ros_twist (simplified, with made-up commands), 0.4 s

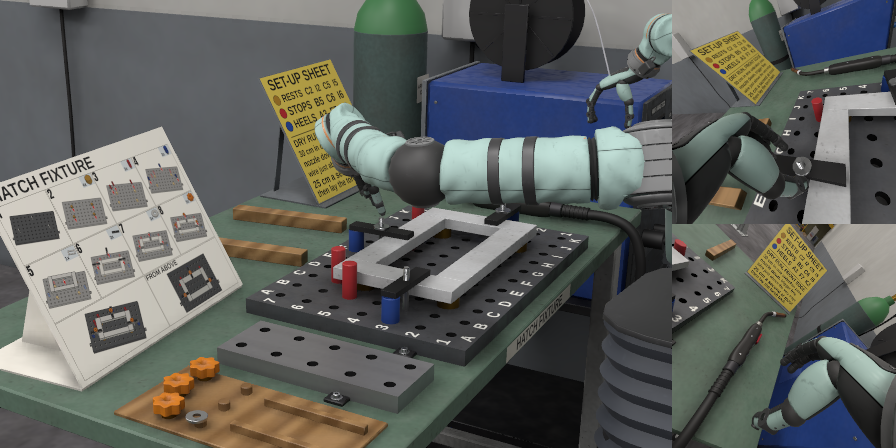R 411 -441 186, 0 0 -100, 100 -8 0, 64, tips 13 1 104, 18 78 105, 3 77 105. L 614 70 98, -27 -30 -91, -75 66 0, 25, tips 12 -14 104, 12 -66 106, 6 -36 62. Base. Camera -351 1454 623, 58 -75 -32, -79 -61 0

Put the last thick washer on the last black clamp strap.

right_twist: {linear: {x: 0.000, y: 0.001, z: 0.000}, angular: {x: 0.00, y: 0.00, z: 0.00}}
right_gripper: {position: 0.064}
right_thumb: {thumb_x: 0.000, thumb_y: 0.000, thumb_z: 0.000}
right_index: {index_x: 0.000, index_y: 0.000, index_z: 0.000}
right_middle: {middle_x: 0.000, middle_y: 0.000, middle_z: 0.000}
left_twist: {linear: {x: -0.034, y: 0.146, z: 0.023}, angular: {x: 0.08, y: -0.01, z: 0.28}}
left_gripper: {position: 0.025}
left_thumb: {thumb_x: 0.000, thumb_y: 0.000, thumb_z: 0.000}
left_index: {index_x: 0.000, index_y: 0.000, index_z: 0.000}
left_middle: {middle_x: 0.000, middle_y: 0.000, middle_z: 0.000}
cmd_vel: {linear: {x: 0.000, y: 0.000}, angular: {z: 0.000}}
